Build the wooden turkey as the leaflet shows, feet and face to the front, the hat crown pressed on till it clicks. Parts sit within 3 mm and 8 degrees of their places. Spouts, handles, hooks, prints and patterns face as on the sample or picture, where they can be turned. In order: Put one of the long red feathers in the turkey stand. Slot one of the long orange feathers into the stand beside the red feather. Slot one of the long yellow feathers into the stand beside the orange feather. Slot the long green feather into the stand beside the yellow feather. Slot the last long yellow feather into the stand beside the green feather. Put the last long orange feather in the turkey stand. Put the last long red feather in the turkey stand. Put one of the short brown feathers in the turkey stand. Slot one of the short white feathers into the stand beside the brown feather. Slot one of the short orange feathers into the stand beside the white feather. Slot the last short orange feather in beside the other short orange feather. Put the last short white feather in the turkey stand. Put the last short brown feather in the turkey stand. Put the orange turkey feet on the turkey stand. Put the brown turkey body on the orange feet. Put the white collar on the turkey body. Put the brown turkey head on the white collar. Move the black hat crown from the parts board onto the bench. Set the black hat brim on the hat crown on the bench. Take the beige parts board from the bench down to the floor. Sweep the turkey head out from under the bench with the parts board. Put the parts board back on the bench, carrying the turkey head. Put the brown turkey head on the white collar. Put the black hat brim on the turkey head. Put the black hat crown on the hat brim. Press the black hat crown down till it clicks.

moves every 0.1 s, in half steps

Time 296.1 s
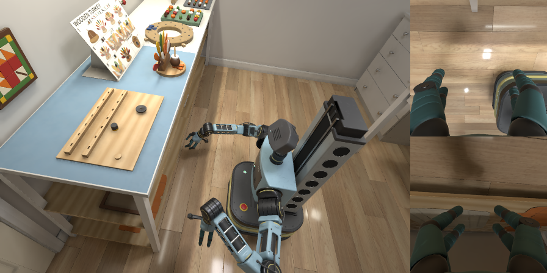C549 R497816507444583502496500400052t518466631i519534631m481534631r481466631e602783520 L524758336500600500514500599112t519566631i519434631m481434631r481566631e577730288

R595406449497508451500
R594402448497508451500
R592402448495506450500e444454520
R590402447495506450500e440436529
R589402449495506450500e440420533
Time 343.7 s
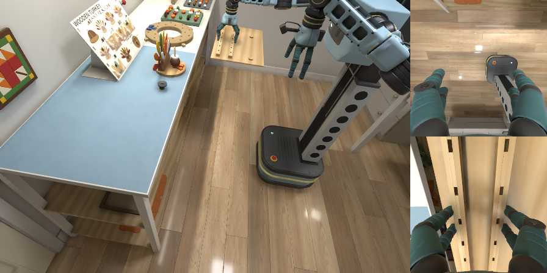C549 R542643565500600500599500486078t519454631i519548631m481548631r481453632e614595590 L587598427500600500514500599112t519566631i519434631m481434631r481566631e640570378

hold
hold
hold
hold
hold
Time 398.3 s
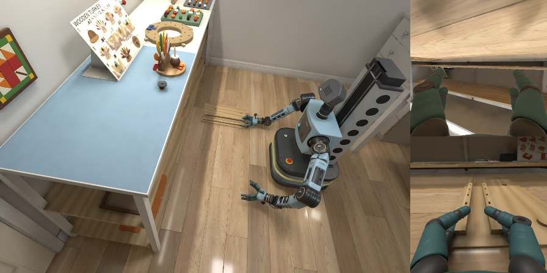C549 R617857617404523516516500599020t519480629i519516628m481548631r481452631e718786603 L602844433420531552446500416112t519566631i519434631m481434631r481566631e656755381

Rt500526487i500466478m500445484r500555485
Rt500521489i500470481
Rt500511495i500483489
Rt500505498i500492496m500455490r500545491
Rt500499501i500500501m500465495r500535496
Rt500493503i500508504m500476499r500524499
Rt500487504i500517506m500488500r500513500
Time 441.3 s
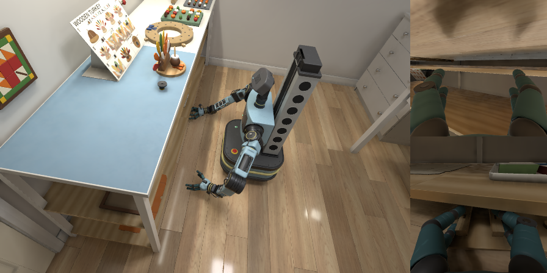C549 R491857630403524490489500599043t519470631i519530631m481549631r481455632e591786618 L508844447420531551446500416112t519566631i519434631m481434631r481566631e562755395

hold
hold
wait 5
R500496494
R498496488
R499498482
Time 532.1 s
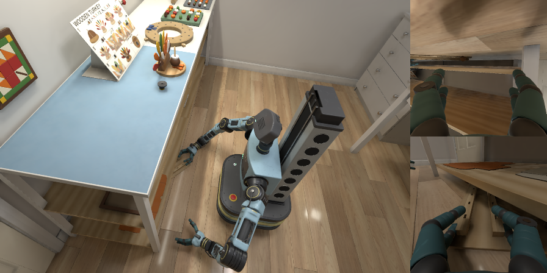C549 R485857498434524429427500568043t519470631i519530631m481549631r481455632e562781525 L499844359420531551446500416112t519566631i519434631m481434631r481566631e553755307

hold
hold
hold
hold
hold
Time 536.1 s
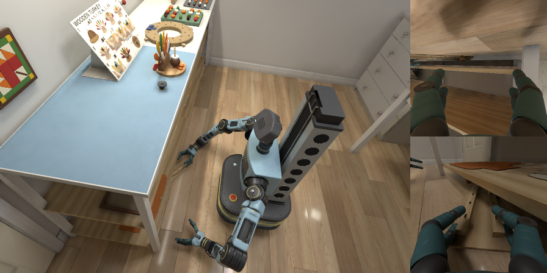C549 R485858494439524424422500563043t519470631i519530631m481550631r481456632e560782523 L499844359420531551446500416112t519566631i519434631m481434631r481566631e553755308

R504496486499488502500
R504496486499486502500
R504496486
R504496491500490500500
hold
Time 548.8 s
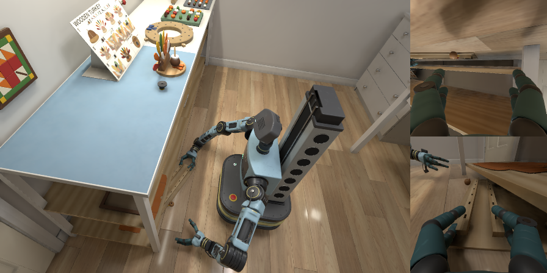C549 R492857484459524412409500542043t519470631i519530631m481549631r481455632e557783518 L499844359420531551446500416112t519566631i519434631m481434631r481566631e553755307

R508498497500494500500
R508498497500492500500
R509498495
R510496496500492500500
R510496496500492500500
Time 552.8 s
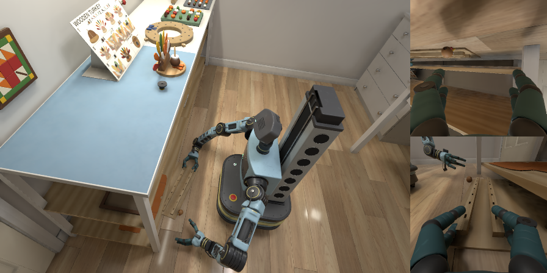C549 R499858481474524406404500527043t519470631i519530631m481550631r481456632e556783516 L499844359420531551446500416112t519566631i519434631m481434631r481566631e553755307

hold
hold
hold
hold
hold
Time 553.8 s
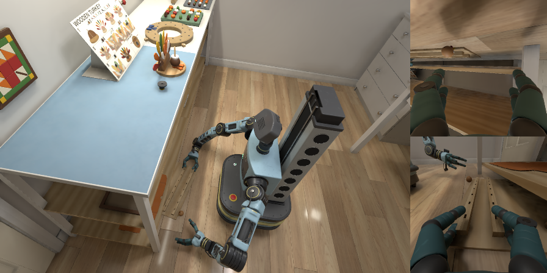C549 R499857481475524406403500526043t519470631i519530631m481549631r481455632e556783516 L499844359420531551446500416112t519566631i519434631m481434631r481566631e553755307

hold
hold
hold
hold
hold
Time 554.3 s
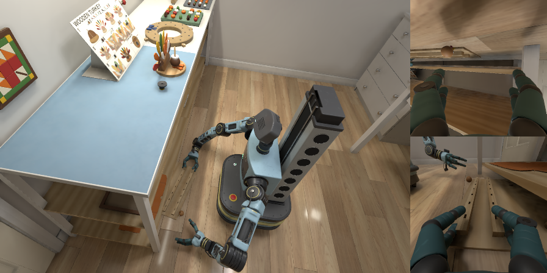C549 R499857481475524406403500526043t519470631i519530631m481549631r481455632e556783516 L499844359420531551446500416112t519566631i519434631m481434631r481566631e553755307

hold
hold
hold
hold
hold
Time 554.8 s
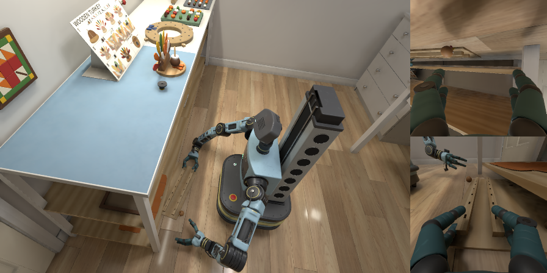C549 R499857481475524406403500525043t519470631i519530631m481549631r481455632e556783516 L499844359420531551446500416112t519566631i519434631m481434631r481566631e553755307

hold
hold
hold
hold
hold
R503498499
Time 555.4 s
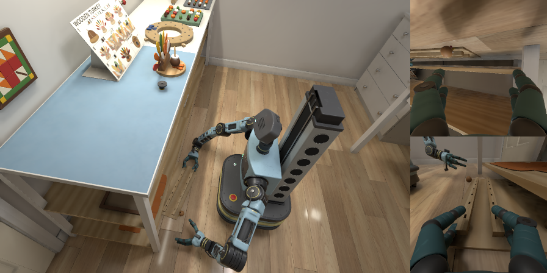C549 R499857481475524406403500525043t519470631i519530631m481549631r481455632e556783516 L499844359420531551446500416112t519566631i519434631m481434631r481566631e553755307

R505498498499498502500
R506498496
R509498495500496500500
R509498495500494500500
R509496495
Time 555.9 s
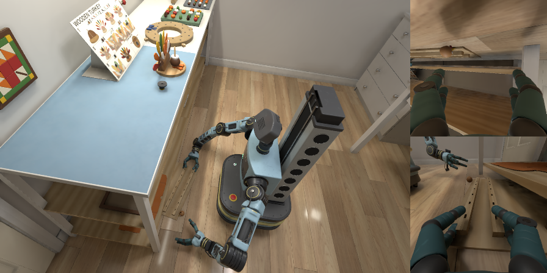C549 R500857480476524406403500525043t519470631i519530631m481550631r481456632e556783516 L499844359420531551446500416112t519566631i519434631m481434631r481566631e553755307

R509496495500494500500
R509496495500494500500
R509496493500492500500
R509496493
R511496494499492502500
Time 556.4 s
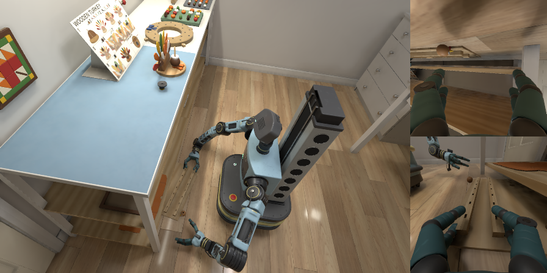C549 R501858479478524406403500523043t519470631i519530631m481550631r481456632e556782517 L499844359420531551446500416112t519566631i519434631m481434631r481566631e553755307

R511496494499492502500
R511496494500490500500
R511496494500490500500
hold
hold
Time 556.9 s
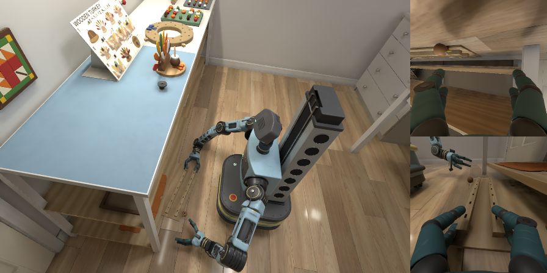C549 R503858478479524405402500522043t519470631i519530631m481550631r481456632e556782518 L499844359420531551446500416112t519566631i519434631m481434631r481566631e553755308

hold
hold
hold
hold
hold
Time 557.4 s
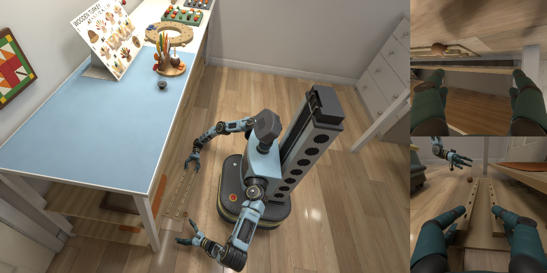C549 R503858478480524405402500521043t519470631i519530631m481550631r481456632e556782518 L499844359420531551446500416112t519566631i519434631m481434631r481566631e553755307

hold
hold
hold
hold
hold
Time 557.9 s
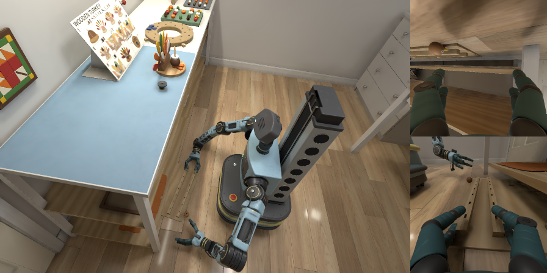C549 R503858478481524405402500520043t519470631i519530631m481550631r481456632e556782518 L499844359420531551446500416112t519566631i519434631m481434631r481566631e553755307

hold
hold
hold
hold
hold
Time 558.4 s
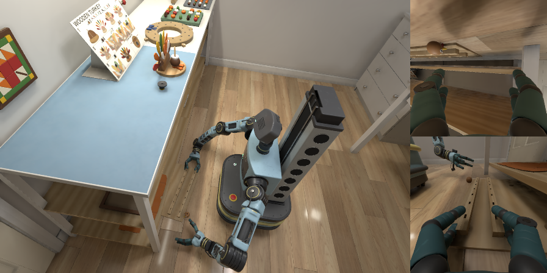C549 R503857478481524405402500519043t519470631i519530631m481550631r481455632e556782517 L499844359420531551446500416112t519566631i519434631m481434631r481566631e553755307

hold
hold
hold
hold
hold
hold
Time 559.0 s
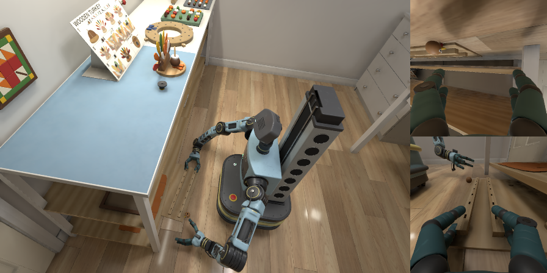C549 R503857478482524405402500519043t519470631i519530631m481549631r481455632e556782517 L499844359420531551446500416112t519566631i519434631m481434631r481566631e553755307

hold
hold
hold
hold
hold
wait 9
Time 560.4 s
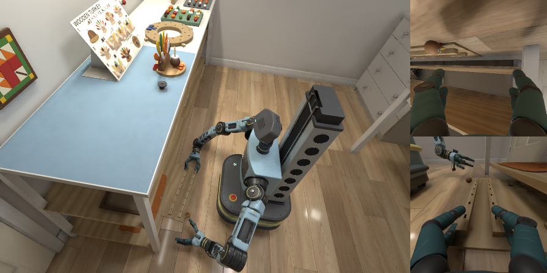C549 R503857478482524405402500519043t519470631i519530631m481549631r481455632e556782517 L499844359420531551446500416112t519566631i519434631m481434631r481566631e553755307

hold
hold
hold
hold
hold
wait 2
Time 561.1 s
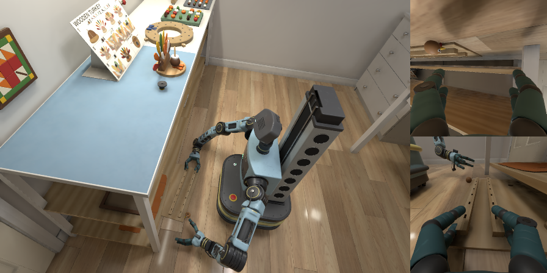C549 R503857478482524405402500519043t519470631i519530631m481549631r481455632e556782517 L499844359420531551446500416112t519566631i519434631m481434631r481566631e553755307

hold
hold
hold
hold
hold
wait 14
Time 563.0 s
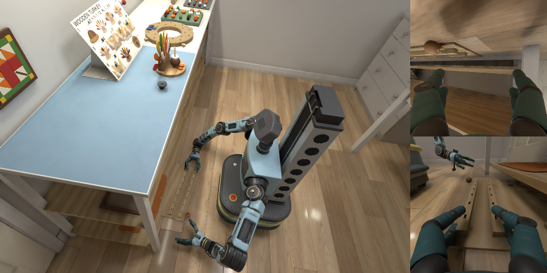C549 R503857478482524404402500518043t519470631i519530631m481549631r481455632e556782517 L499844359420531551446500416112t519566631i519434631m481434631r481566631e553755307

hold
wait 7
R504498502500502500500 L505480504496510494500t500495500i500505500m500505500r500495500
R509498504500504500500 L508460508490520487500t500488500i500512500m500512500r500488500e553454468
R513498505500506500500e504482528 L512442514486530481500t500488500i500512500m500512500r500488500e578438459
R515498506500506500500 L513436516483534478500t500489500i500511500m500511500r500489500
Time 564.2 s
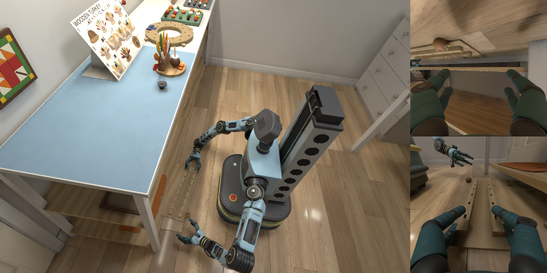C549 R505857478480524405402500520043t519470631i519530631m481549631r481455632e556781519 L500838361428539557438501421093t519554631i519445631m481445631r481555631e559750304

R517498507500506500500 L512436518480538476500t500489500i500511500m500511500r500489500
R517498507500508500500 L512440518477540477500t500489500i500511500m500511500r500489500
R515498506 L508448517475538481500t500489500i500511500m500511500r500489500
R512498507500508500500 L503456512475532483500t500489500i500511500m500511500r500489500
R512498507500508500500 L500462511476530485500t500489500i500511500m500511500r500489500
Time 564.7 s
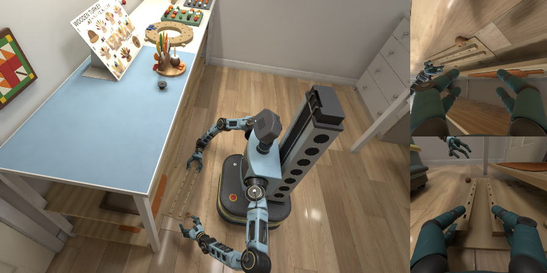C549 R507857479477523406403500524043t519470631i519530631m481549631r481455632e558779524 L503828365451557566420501439060t519537631i519461631m481461631r481539631e572741300

R512498507e509492519 L499466513475530487500t500489500i500511500m500511500r500489500e494472500
R512498507500508500500e515490521 L499468517473532486500t500495500i500510500m500510500r500490500e484474502
R512498507500508500500 L502472520471536486500t500496500i500505500m500505500r500495500
R514498508500510500500 L499474523469538485500t500495499i500506499m500506499r500494499
R515498506500510500500 L497480523467538486500t500499500i500502500m500502500r500498500
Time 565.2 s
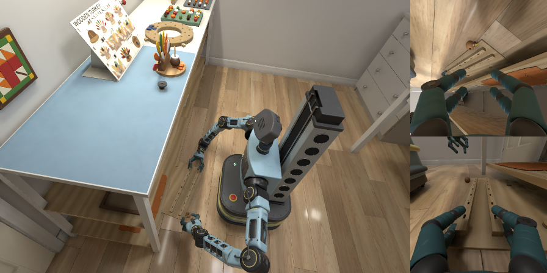C549 R510857480474523406404500527043t519470631i519530631m481548631r481454632e560777527 L504823370472571564408501460039t519527631i519472631m481472631r481528631e570737300

R516498509500510500500 L497484523466536488500i500501500m500501500r500499500
R516500509500510500500 L496488524465536491500
R516498509500510500500 L495490526466536494500
R516500509500510500500 L495492528466538494500
R515498506500510500500 L494496530467538497500
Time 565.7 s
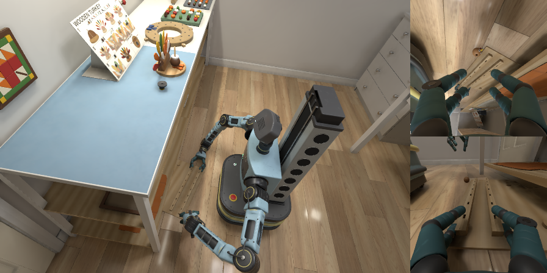C549 R513857481470523408405500531043t519470631i519530631m481548631r481454632e563776531 L504821374492586551401500484040t519528631i519472631m481472631r481528631e564743301

R514500508500510500500 L494502530467538497500
R514498508500512500500 L493506532466538499500
R514498508500512500500 L495514533465538500500
R514498508500512500500 L496520535466538503500
R515498506500510500500 L496530535466538503500
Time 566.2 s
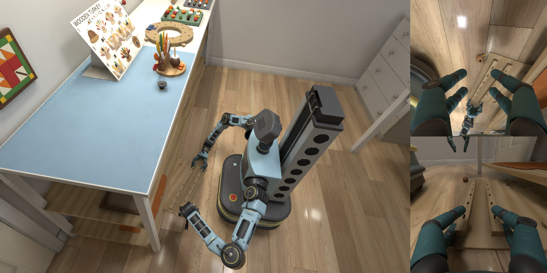C549 R515857483465523409407500536043t519470631i519530631m481548632r481454632e565775534 L503824380503595530401500510040t519528631i519472631m481472631r481528631e553754307

R514498508500510500500 L493538536467538506500
R514498508500512500500 L493552536466538508500
R514498508500512500500 L493566538469538511500
R516500509500512500500 L494586539471536512500
R516500509500512500500 L493596536474532511500
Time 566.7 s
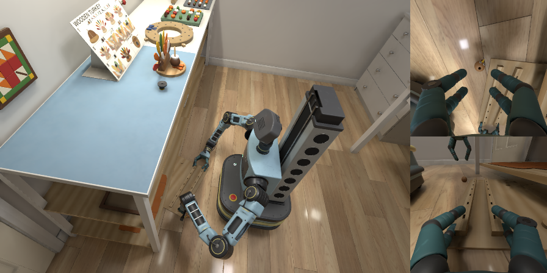C549 R518857484461523411408500540043t519470631i519530631m481548632r481454632e568774536 L501836387503600509406500535040t519528631i519472631m481472631r481528631e542765318

R514498508500512500500 L496590529479526509500
R512498507 L498574521486518507500
R508498506 L499546513491510505500
hold
R504498502500506500500
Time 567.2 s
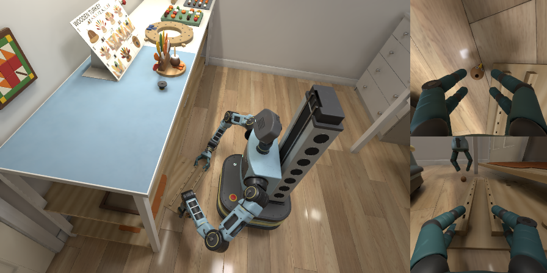C549 R520857485459523412410500543043t519470631i519530631m481548632r481454632e570773537 L501848390500600500410500544040t519528631i519472631m481472631r481528631e538772327

hold
hold
R499498502
hold
hold
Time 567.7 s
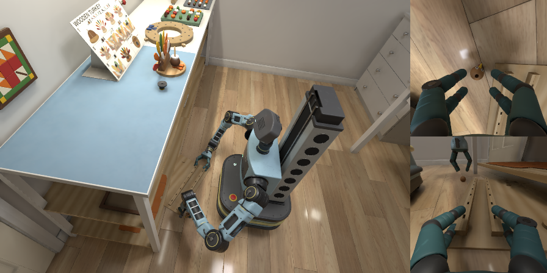C549 R520857485458523412410500544043t519470631i519530631m481548632r481454632e571773538 L501848390500600500410500544040t519528631i519472631m481472631r481528631e538772327

hold
hold
hold
hold
hold
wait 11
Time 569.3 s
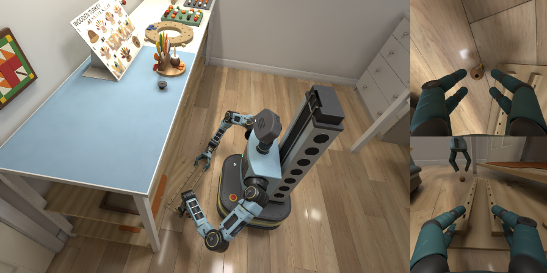C549 R520857485457523413410500544043t519470631i519530631m481548632r481454632e571773538 L501848390500600500410500544040t519528631i519472631m481472631r481528631e538772327

hold
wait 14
L500500500500502500500
L502504501500514500500
L504508502502526501500
L506510502502538501500
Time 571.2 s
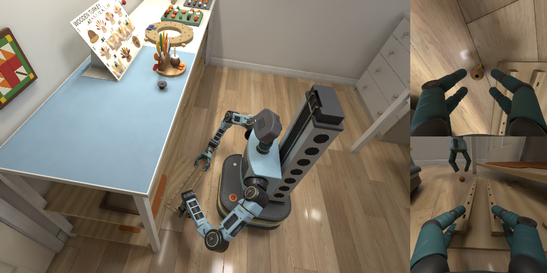C549 R520857485457523413410500545043t519470631i519530631m481548632r481454632e571773538 L501848390500600500414500551040t519528631i519472631m481472631r481528631e538772327

L506512502502544501500
L505514504500548500500
L505514504500550500500
L507516505500550500500
L507518505500548500500
